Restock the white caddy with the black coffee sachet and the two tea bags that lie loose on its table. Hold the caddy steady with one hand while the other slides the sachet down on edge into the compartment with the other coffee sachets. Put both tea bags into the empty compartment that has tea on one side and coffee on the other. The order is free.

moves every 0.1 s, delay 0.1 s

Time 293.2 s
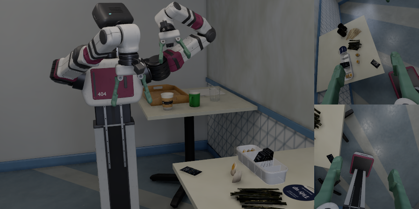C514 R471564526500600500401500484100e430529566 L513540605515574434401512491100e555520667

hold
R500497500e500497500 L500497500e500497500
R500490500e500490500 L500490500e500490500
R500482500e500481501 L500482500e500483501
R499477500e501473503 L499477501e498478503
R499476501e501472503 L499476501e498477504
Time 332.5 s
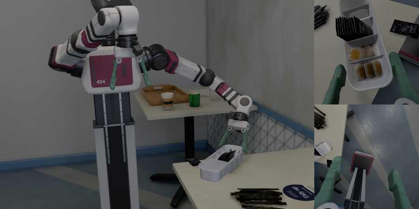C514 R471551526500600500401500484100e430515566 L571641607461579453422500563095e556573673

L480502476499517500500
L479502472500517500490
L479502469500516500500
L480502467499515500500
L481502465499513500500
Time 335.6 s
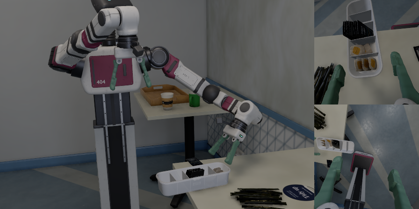C514 R471551526500600500401500484100e430515566 L549632568443577472459503591100e555584637

L483498534491473506500
L484501534491473506500
L485504534491473506500
R500500499 L485505534491473506500
L486506535492472505500
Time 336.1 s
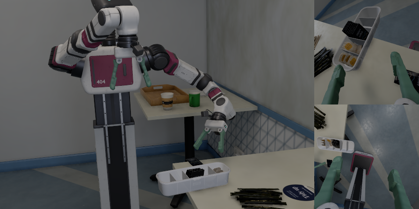C514 R471551526500600500401500484100e430515566 L541632587460566436420509559100e551577678

L486507535492472505500
L487508535492473505500
L488510534492474504500
L488512532493475504500
L488512529494478504500
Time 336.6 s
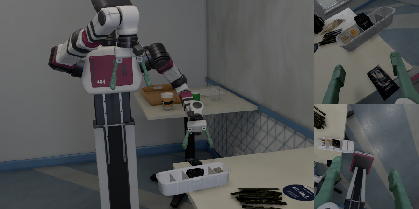C514 R471551527500600500401500484100e430515566 L534636607495552415401507510100e518581704

L490511524495481503500
L493511520496485502500
L495509515497489501500
L497506510498493501500
L499503505499497501500
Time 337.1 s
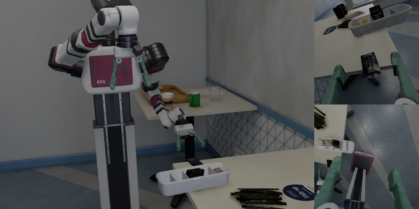C514 R471551526500600500401500484100e430515566 L529642619522544413403501476100e484584705

L500501501
hold
hold
L500508498500500500465
L500516496500499500500
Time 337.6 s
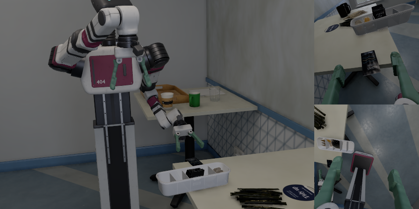C514 R471551526500600500401500484100e430515566 L529642620524544413404500473100e482584705

L501520495
L501520495
L501516495
L501511497
L500506499
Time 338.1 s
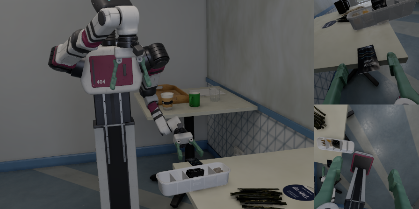C514 R471551526500600500401500484100e430515566 L529652618525543413404500472082e483591700

L500502500
hold
hold
L500500500500499500473
hold
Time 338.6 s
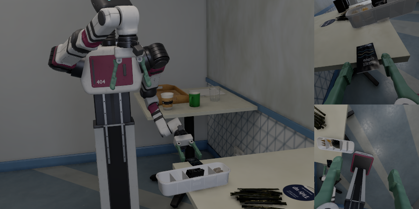C514 R471551526500600500401500484100e430515566 L529654618525544414404500472065e483591699

L500500500500500500500
hold
hold
hold
hold
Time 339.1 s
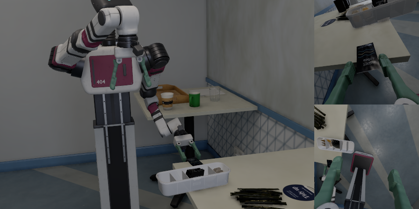C514 R471551526500600500401500484100e430515566 L529654618525544414404500472050e483592699

hold
hold
hold
L500497500
L500488498
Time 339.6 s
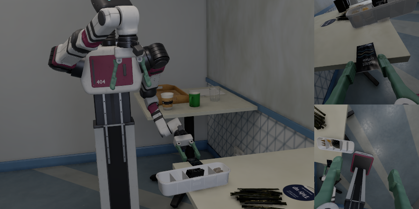C514 R471551526500600500401500484100e430515566 L529654618525544414404500472049e483592699

L501477495500501499500
L502466489501505497500
L502462484501511494500
L501471485501518489500
R501501500 L498482488502524486500
